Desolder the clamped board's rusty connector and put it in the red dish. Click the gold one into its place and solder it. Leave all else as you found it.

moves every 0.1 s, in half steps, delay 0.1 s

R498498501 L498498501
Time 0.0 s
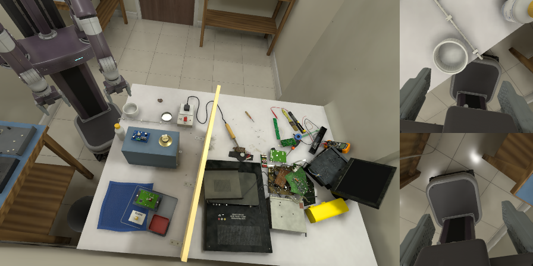C559 R334724410500600500420500440094e320600424 L411718428500600500420500440094e390605465

B497503496
B488511486
R500498504 L500498504 B477522472
B468531460
B463537453
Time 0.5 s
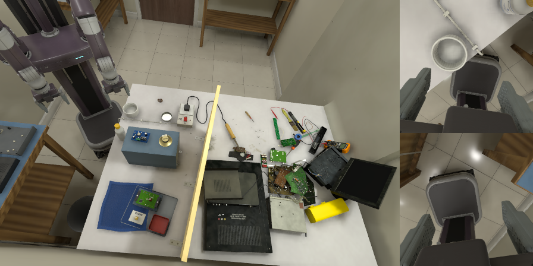C559 R329724420500600501416500446094e316600436 L407718432500600500416500446094e389605471

B460540450
B461540450
B465535455
B473527464
B482517477
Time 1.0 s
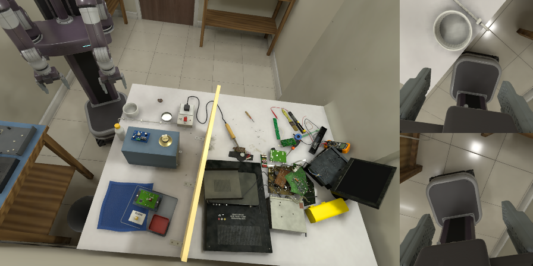C559 R322724447500600500408500462094e311600463 L400718446500600499408500461094e389606485

B493507491
B499504498
B500507497
B499513494
B498518491
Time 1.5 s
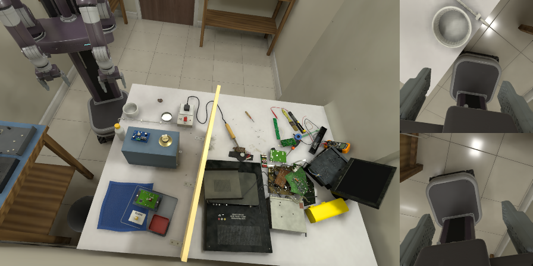C559 R322725449500600501407500464094e312600467 L401718446500600500407500464094e391606488

B496524488
B495529486
B496534483
B496538481
B495542478
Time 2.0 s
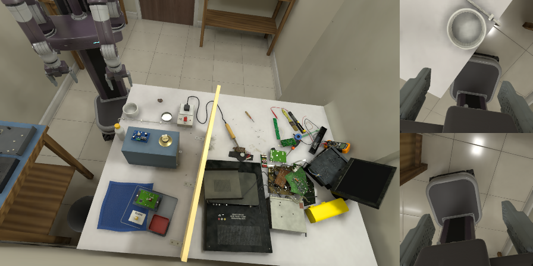C559 R332724458500600501405500469094e323600476 L410718450500600500405500469094e403605492

B494547476
B494551475
B494554473
B493558471
B493561469
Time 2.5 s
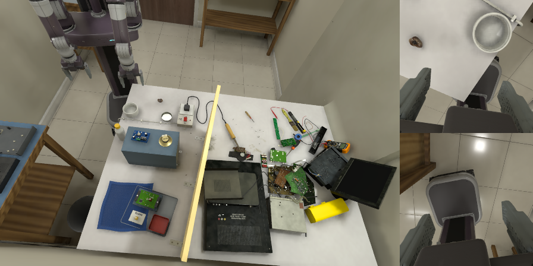C559 R350724471500600501402500479094e343600489 L427718455500600500402500479094e423605497

B493564468
B493567467
B493569466
B492571464
B492571464
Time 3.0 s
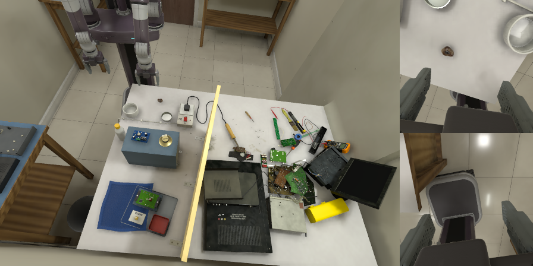C559 R374724484500600501400500492094e369600503 L449718459500600500400500491094e451605501

B492573463
B492574463
B492574463
B492574463
B493574464
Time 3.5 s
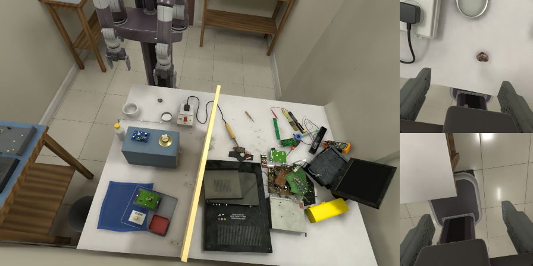C559 R403724496500600501400500506094e401600515 L473718460500600500400500505094e481605501

B493572464
B492572464
B492570465
B493568466
B493566467
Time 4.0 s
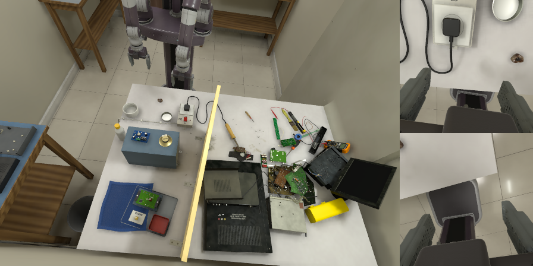C559 R432724502500600501402500519094e432600522 L497718457500600500402500519094e510605498

B493563469
B493560470
B493557471
B494552473
B495549475
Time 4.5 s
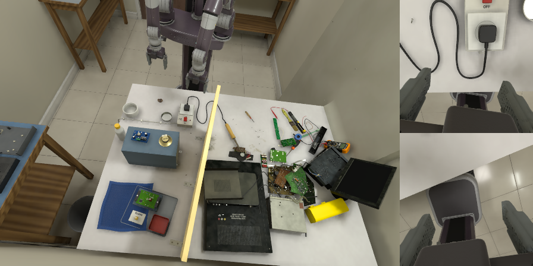C559 R457724505500600501405500530094e459600524 L516718453500600500404500530094e533605492

B495545477
B495541480
B495537482
B496532484
B497526487
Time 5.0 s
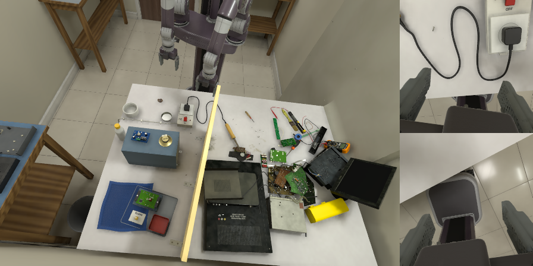C559 R473724505500600501407500537094e477600524 L529718449500600500407500537094e549605486

B497521490
B497516492
B498511494
B500506497
hold
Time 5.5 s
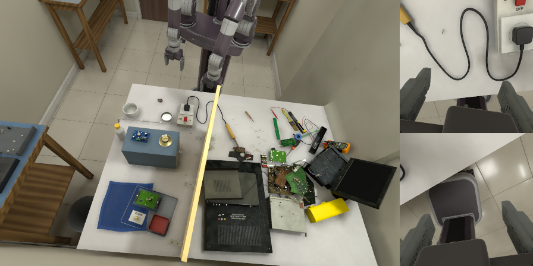C559 R479724505500600501408500539094e484600524 L533718447500600500408500539094e554605484

hold
hold
hold
hold
hold
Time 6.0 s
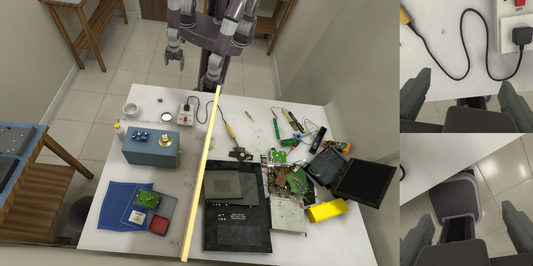C559 R479724505500600501408500539094e484600524 L533718447500600500408500539094e554605484

hold
hold
R507502480498498501460 L521492513500500500460
R512508456494494502460 L544486527500502500460
R518512431490492502460 L567480539497502499460
R521514413488490503460 L581476548497502499474
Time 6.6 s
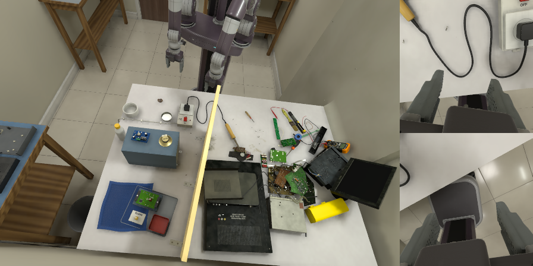C559 R480726498499600498407500537054e486603520 L539716451500600499408500540049e559601488

R524516405488490503460 L588472554499502498500
R526518402488490503460 L591472555499504498500
R523518401486488502484 L591474555
R524518398486488502500 L591474555499502498500
R524518398486490504500 L591472555498504496500
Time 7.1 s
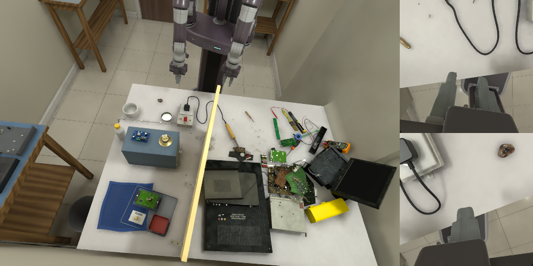C559 R487731472498599488404501528000e491613509 L563710464500600497409501542028e574591501

R524516398486488504500 L591472555
R523516401486488502500 L592474552
R523516401486490502500 L594476547
R523518401486488502500 L597478539498496496500
R523516401486488504500 L601480533498492496500
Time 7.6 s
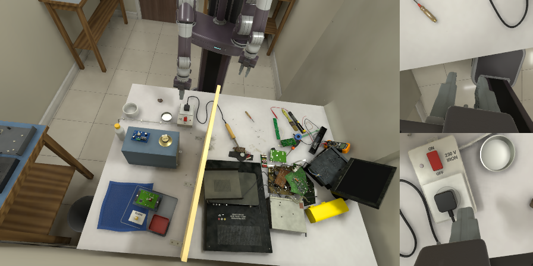C559 R494736444497597477402501517000e496626499 L588703478500600496410502543028e584585516

R522514404486490504500 L604484525498488496500
R521514411486490502500 L607488517498484496500
R515512433487492501500 L608492508498480496500
R509506455492494501500 L607494502499478498500
R506500478 L610496497499474498500
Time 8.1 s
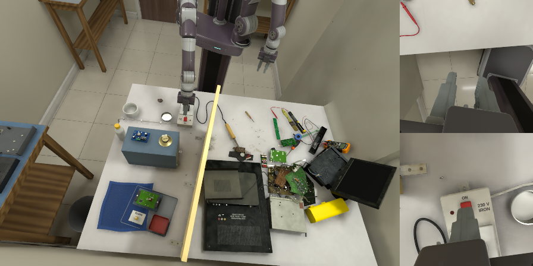C559 R499741422497594467400500509000e498640492 L616700482501600493405503530028e593586517

L610498492498474496500
R499498503 L608498489498472496500
L608498489498472496500
L608498489497472497500
L608498489497472497500
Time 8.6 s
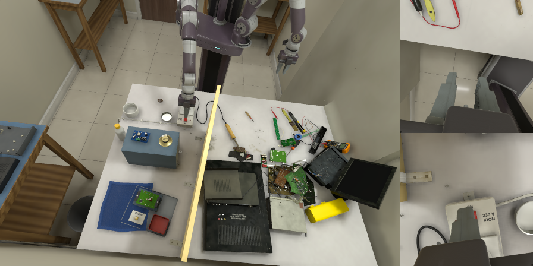C559 R500741420497594466400500508000e499641492 L645700479503600492400504505028e608591511

L609498490497472499500
L609498490497474499500
L606498489497474497500
L597498489497476497500
L577498493499480498500
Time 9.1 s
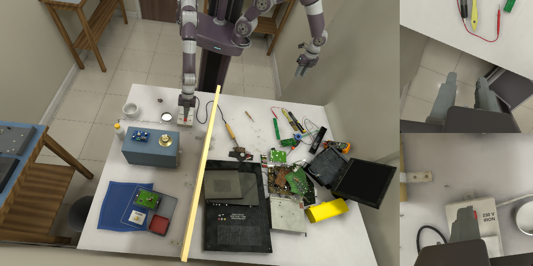C559 R500741420497594466400500508000e498641492 L674700476505599491402503481028e625600508

L552498495499486498500
L528498499
hold
hold
hold
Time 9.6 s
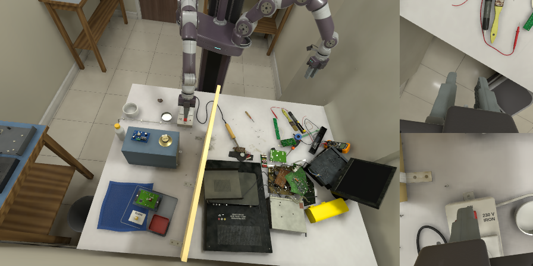C559 R500741420497594466400500508000e498641492 L683700475506599491404504473028e629603507

hold
hold
L499496503
L498496505
hold
hold
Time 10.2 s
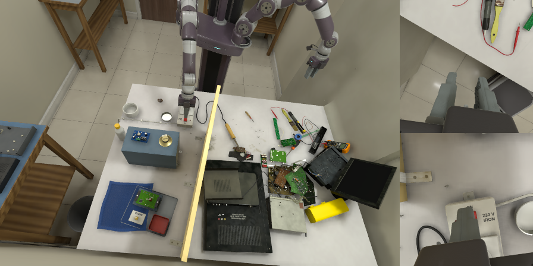C559 R500741420497594466400500508000e498641492 L683700476507599491404504473028e629602507

R499496503
hold
R499508503
R497524503
R497538503
R497546503
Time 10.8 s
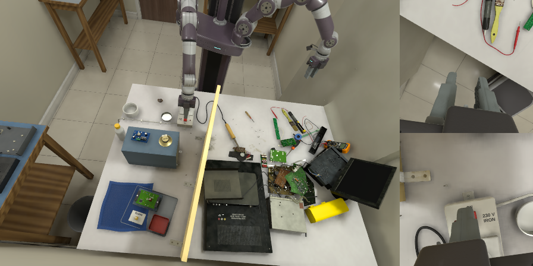C559 R500744420497594466400500508000e498645491 L683700476507599491404504473028e629603507

R497542503
R499532503
R499524503
R499520503
R500522504
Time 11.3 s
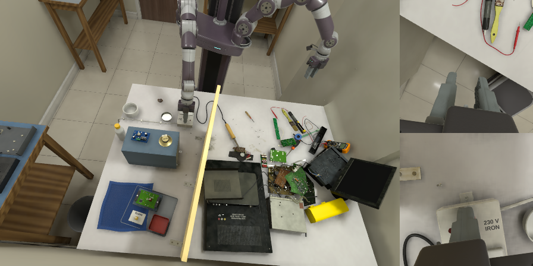C559 R499753420497594466400500508000e498652490 L683700476507599491404504473028e629602507

hold
hold
L498498496
hold
hold
